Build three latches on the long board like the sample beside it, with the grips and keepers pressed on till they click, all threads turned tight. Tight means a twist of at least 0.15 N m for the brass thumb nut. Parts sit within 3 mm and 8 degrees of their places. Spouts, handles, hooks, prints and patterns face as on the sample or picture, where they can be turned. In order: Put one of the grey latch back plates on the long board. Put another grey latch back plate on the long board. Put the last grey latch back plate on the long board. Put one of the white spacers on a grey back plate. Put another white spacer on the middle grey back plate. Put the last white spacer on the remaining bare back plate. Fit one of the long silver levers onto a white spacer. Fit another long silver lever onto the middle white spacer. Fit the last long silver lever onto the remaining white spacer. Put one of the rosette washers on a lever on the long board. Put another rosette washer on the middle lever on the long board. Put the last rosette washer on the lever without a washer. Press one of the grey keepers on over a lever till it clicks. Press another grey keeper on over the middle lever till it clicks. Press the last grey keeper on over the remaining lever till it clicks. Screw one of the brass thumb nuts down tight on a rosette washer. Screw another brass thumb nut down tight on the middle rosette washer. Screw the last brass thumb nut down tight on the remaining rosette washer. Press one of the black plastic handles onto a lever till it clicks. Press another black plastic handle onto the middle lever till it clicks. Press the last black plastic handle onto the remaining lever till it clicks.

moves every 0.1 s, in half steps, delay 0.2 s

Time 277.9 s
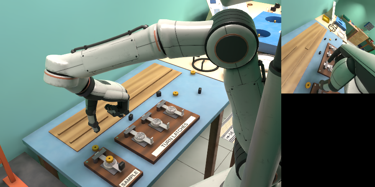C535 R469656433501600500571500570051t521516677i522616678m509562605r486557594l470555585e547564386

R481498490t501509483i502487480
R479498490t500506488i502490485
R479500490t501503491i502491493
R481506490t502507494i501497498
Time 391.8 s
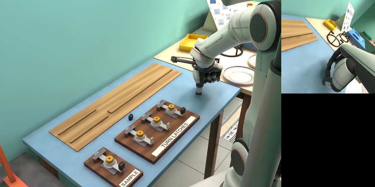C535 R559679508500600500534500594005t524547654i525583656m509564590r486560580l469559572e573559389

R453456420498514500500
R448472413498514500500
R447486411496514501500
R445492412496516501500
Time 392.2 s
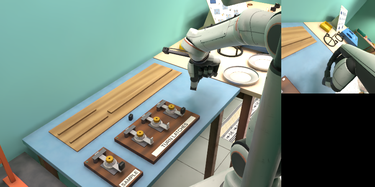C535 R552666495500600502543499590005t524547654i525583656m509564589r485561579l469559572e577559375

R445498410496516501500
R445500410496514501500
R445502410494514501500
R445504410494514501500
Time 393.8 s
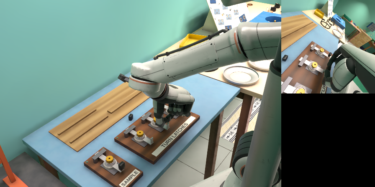C535 R521668444500600500568500574005t524547654i525583656m509564589r485561579l469559572e586560375

R500508500
R500508500
R500504502
R502502502
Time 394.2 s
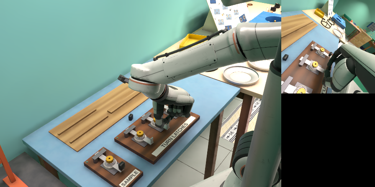C535 R520669443500600500568500574005t524547654i525583656m509564589r485561579l469559572e585559375

R502504500
R502504500
R502504500
R502504502
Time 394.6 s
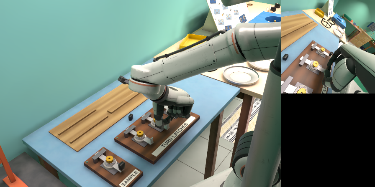C535 R520670444500600500568500574005t524547654i525583656m509564589r485561579l469559572e585559375

R500504500
R500504500
R500508500
R502510502
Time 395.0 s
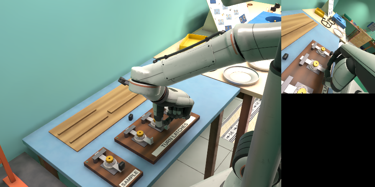C535 R520671444500600500568500574005t524547654i525583656m509564589r485561579l469559572e584559375

R502510502
R502510502
R502508500
R500506500
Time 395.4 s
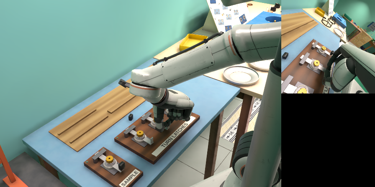C535 R521674444500600500568500574005t524547654i525583656m509564589r485561579l469559572e583559376

hold
R500500500
hold
hold
R502500502
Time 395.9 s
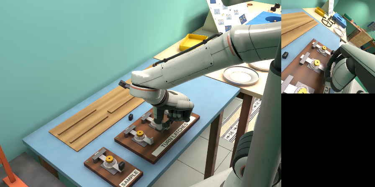C535 R521674444500600500568500574005t524547654i525583656m509564589r485561579l469559572e583559376

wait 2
Ri501492497
Rt502513495i503487494m500499501r500500501l501499501
R500502500t502518493i503483491
R500504500t502518492
R500508500i503482490m500500499r500500499l500501500
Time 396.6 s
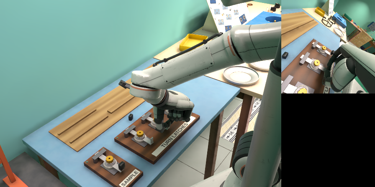C535 R521674444500600500568500574005t524547654i526583656m509564590r485561580l469559572e583559376

R500512502500502500500i504482490
R502514502m500501499
R500516500500502500500
R500518502500502500500
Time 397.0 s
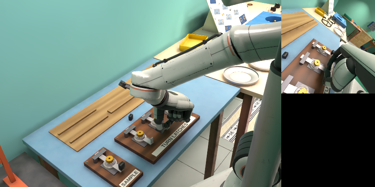C535 R521675444500600500568500573005t524547654i526583656m509563589r486561580l468559573e583559376

R498520502498502500500
R498524502
R500500502
R500498502500498498500
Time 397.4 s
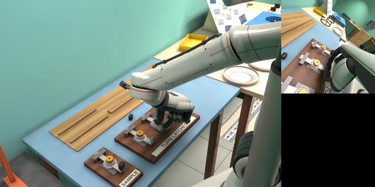C535 R521675443499600501570500572005t525547653i528583655m509564589r486561580l468560573e582559377

hold
hold
hold
hold
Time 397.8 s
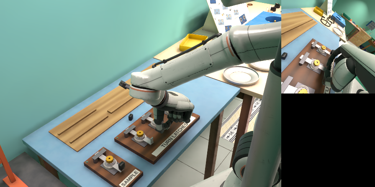C535 R521675444500600501569499572005t525547654i529582656m509564589r486561580l468560573e582559376

R500500502500500500500
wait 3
R500500500
hold
hold
R502500502
R500500500
R500500500
hold
hold
Rt501514494i500484492
Rt501506498i500494497
R500502502498500500500t501500500i501500500
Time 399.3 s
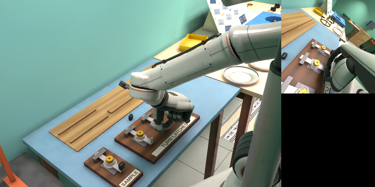C535 R521675443500600501570499572004t525548654i529583656m509564589r486561580l468560573e582559376

Rt501499500i501501500
Rt500498500i501502500
Rt500498500i500502500
Rt500495500i500506500m500499502r500499501l500499501
